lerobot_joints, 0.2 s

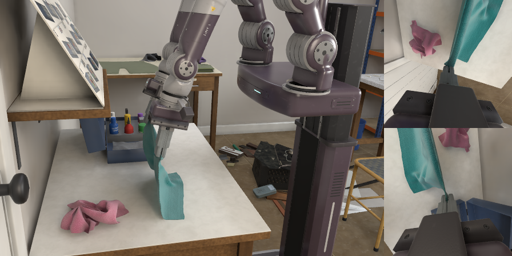R joints -24 25 35 98 1 -4 -67, 477 -4 189, 40 18 -90, 92 -4 40, 5. L joints 6 26 31 99 -1 10 -95, 477 234 187, 24 3 -97, -97 -1 -24, 2. Torso joints 793. Base. Camera 612 1099 574, -23 -91 -35, -97 23 3
{"right_j1.pos": -23.9, "right_j2.pos": 25.1, "right_j3.pos": 35.2, "right_j4.pos": 97.7, "right_j5.pos": 0.9, "right_j6.pos": -4.2, "right_j7.pos": -66.9, "right_grip.pos": 5, "left_j1.pos": 6.1, "left_j2.pos": 25.9, "left_j3.pos": 30.8, "left_j4.pos": 99.1, "left_j5.pos": -0.7, "left_j6.pos": 10.3, "left_j7.pos": -94.8, "left_grip.pos": 2, "t1.pos": 793.1, "forward.pos": 0.0, "left.pos": 0.0, "turn_left.pos": 0.0}

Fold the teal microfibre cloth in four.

{"right_j1.pos": -22.8, "right_j2.pos": 29.4, "right_j3.pos": 35.2, "right_j4.pos": 93.8, "right_j5.pos": -1.8, "right_j6.pos": -5.6, "right_j7.pos": -64.7, "right_grip.pos": 0, "left_j1.pos": 5.8, "left_j2.pos": 29.8, "left_j3.pos": 30.9, "left_j4.pos": 95.4, "left_j5.pos": -2.4, "left_j6.pos": 8.5, "left_j7.pos": -93.0, "left_grip.pos": 4, "t1.pos": 793.1, "forward.pos": 0.1, "left.pos": -0.1, "turn_left.pos": 0.0}
